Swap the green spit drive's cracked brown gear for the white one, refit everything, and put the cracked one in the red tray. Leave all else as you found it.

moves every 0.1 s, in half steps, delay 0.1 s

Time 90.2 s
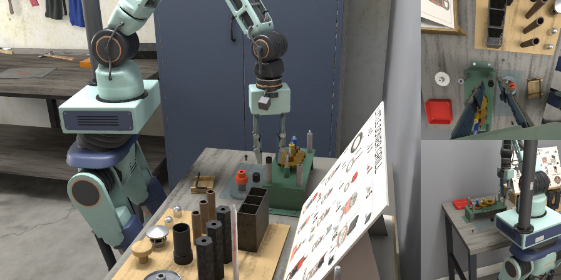C522 R533628533500600500400500498036e487494571

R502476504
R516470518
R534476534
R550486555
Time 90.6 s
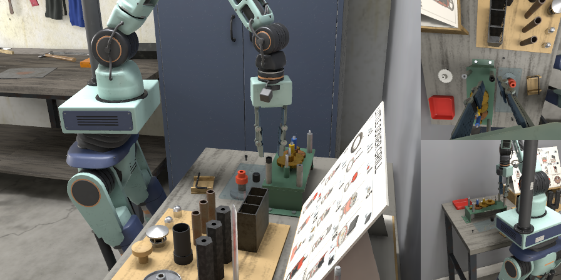C522 R535623536500600500400500497036e485492573

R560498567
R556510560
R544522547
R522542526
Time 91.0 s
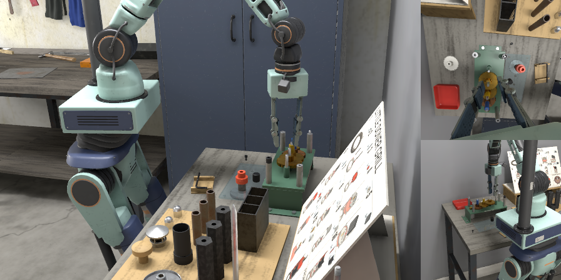C522 R547623549500600500400500498036e489494579

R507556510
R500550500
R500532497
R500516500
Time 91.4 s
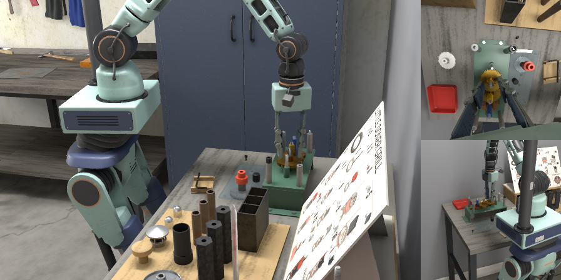C522 R548634551500600500400500498036e495500580

R500506500500500497463
R500502500
R500502500500500500500
R500502500
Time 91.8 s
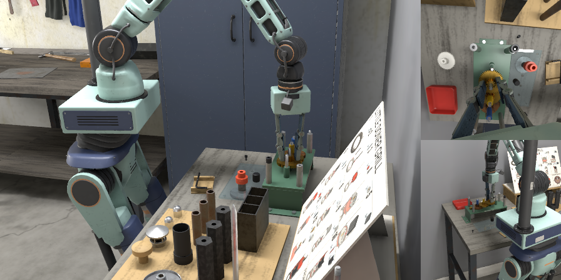C522 R548635551501600500400501498023e496501579

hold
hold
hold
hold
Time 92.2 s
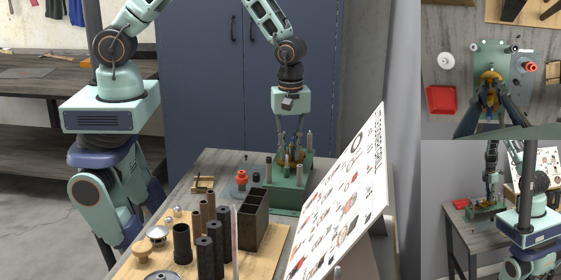C522 R548635551501600500400501498019e496501579

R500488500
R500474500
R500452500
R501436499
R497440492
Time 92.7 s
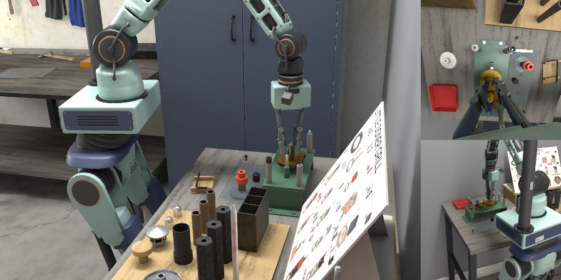C522 R549630551501600500400501498020e493498580

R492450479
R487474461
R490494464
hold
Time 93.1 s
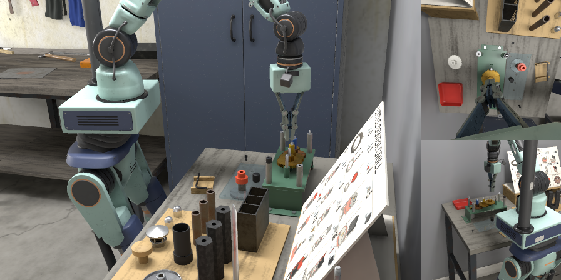C522 R547619547501600500400501498000e488493579

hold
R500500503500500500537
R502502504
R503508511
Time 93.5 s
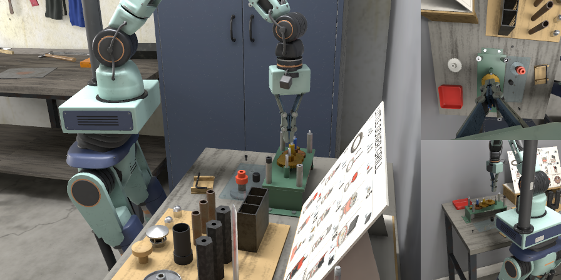C522 R546619545501600500400501498000e488493578

R508514524
R510516531
R508514527
R503510517
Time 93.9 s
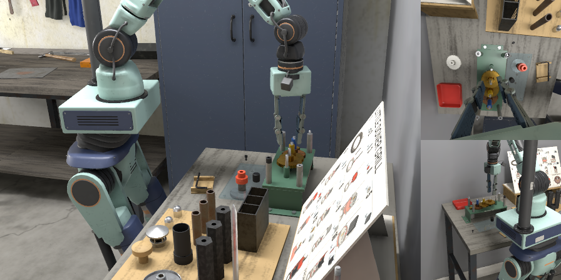C522 R548622549500600500400500498037e489494580

R502504507
hold
R501500501
hold
hold
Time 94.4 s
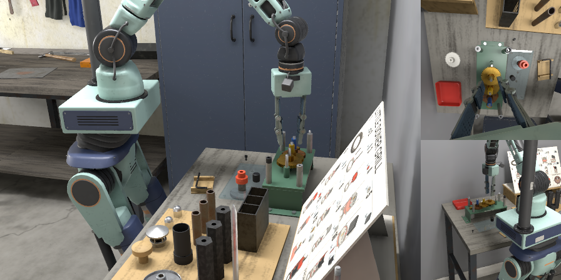C522 R549623551501600500400501498037e490495581

hold
R499510499
R499524499
R500542500
R500550500
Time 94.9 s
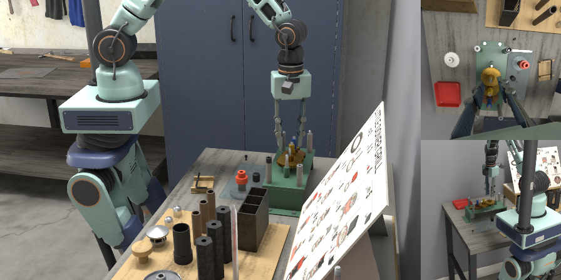C522 R548626551500600500400500498037e491496580

R500542500
R500526500
R500512500
R500506500500500500463
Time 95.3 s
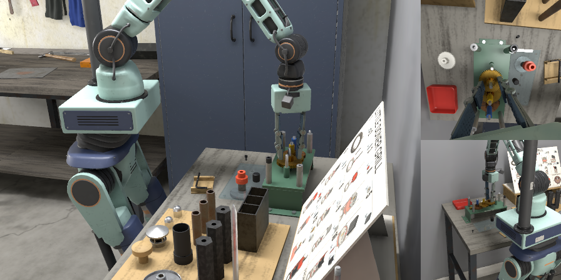C522 R549634551500600500400500498037e496500579

hold
R500502500
hold
hold
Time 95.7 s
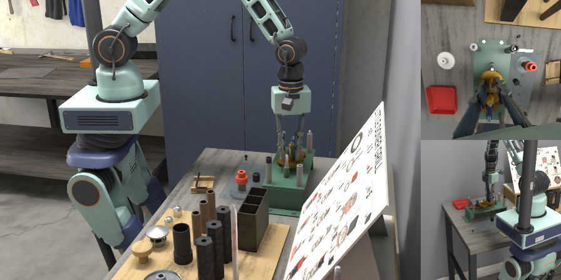C522 R548635551500600500400500498019e496501579

hold
hold
R500488500
R500474500
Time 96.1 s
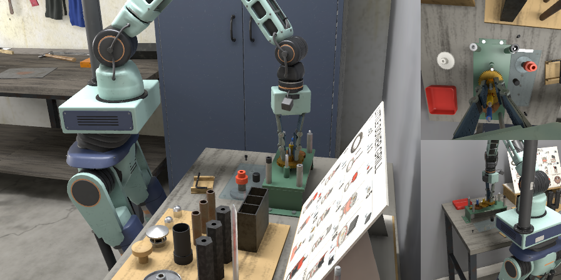C522 R548635551500600500400500498019e496501579

R500452500
R499436499
R497436492
R494446480
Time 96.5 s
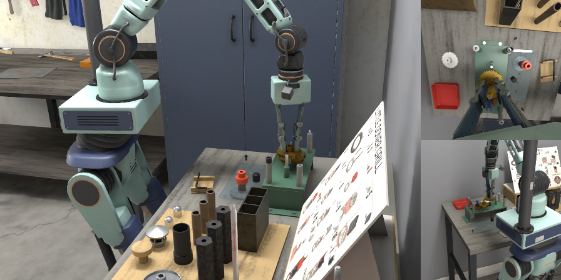C522 R548626551500600500400500498019e491496580

R489470459500500500500
R485494445
R487512458
R494518480
